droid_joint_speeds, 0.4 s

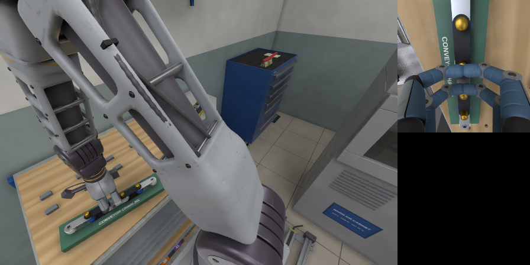R joints -17 29 131 5 19 23, 646 125 66, 2 3 -100, 98 -18 1, 0, tips 18 -5 124, 18 6 125, -18 4 130, -18 -5 130. Torso joints 464. Base. Camera 240 126 604, 51 -57 -65, -74 -67 0

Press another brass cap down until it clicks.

[-0.01, -0.17, 0.00, 0.00, 0.16, 0.01, 1.00, 0.000, -0.050, 0.034, 0.000, 0.071, 0.052, 0.000, 0.076, 0.061, 0.000, -0.073, 0.059, 0.001, 0.000, 0.000, 0.000]
